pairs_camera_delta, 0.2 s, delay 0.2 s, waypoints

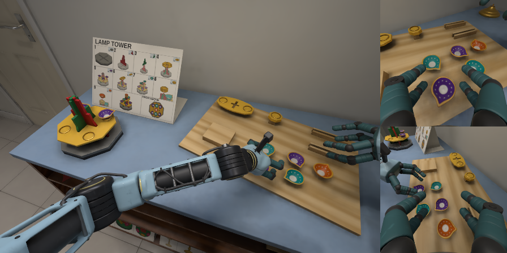R 407 42 512, -60 1 80, 68 -52 51, 63, tips 19 -40 131, 19 40 131, -19 40 131, -19 -40 131. L 241 100 580, 67 7 73, 57 58 -58, 65, tips 19 41 131, 19 -40 131, -19 -40 131, -19 40 131. Base. Head 3 45. Camera 1353, 0 -71 -71

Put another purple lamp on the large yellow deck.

R: position x=+0 y=+0 z=+0 rotation rx=-0.2 ry=+0.0 rz=-0.1 grip=+1 thumb thumb_x=+0 thumb_y=+0 thumb_z=+0 index index_x=+0 index_y=+0 index_z=+0 middle middle_x=+0 middle_y=+0 middle_z=+0 | L: position x=-1 y=+14 z=+14 rotation rx=+0.2 ry=+0.1 rz=-0.1 grip=-1 thumb thumb_x=+0 thumb_y=-1 thumb_z=+0 index index_x=+0 index_y=+0 index_z=+0 middle middle_x=+0 middle_y=+0 middle_z=+0 ring ring_x=+0 ring_y=+0 ring_z=+0 | base forward=+0 left=+0 turn_left=+0.0
